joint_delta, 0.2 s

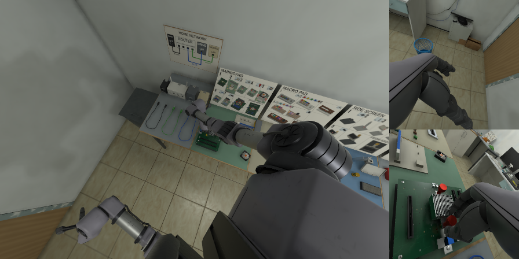R joints 20 14 47 23 -104 -167, 333 -393 73, 0 1 -100, -91 40 0, 28, tips 15 25 125, 22 68 125, 5 68 125, -11 40 66, -27 38 59. L joints 5 2 94 -35 -81 149, 500 404 282, 75 17 -65, 52 -75 41, 96, tips 15 12 123, 26 -105 124, 5 -106 125, -16 -106 122, -40 -102 103. Torso joints 704. Base. Camera 193 -45 991, 21 -29 -93, -81 -59 0

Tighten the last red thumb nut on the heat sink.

R495500509502501508496t500504500i500498501m500496500r500500500l500500500 B500500500
